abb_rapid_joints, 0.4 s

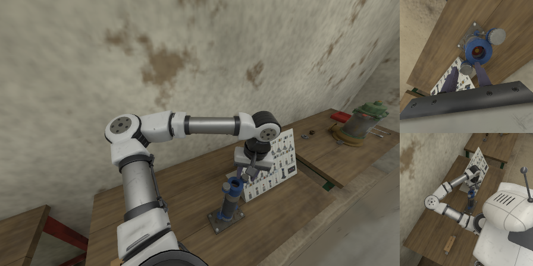R joints -7 104 77 126 70 93 97, 432 -316 311, 0 1 -100, 62 79 1, 39. Torso joints 671. Base. Camera 248 -38 736, 71 -35 -61, -44 -90 0
MoveAbsJ [-6.8,104.4,76.6,125.8,70.4,92.5,96.9], vmax, fine, tool0;
g_MoveTo 38.7;
Set_torso [671.4];
Set_base [0.0,0.0,0.0];

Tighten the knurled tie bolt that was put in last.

MoveAbsJ [-7.7,108.5,78.5,125.7,68.2,88.7,46.1], vmax, fine, tool0;
Set_base [0.0,-0.1,0.0];
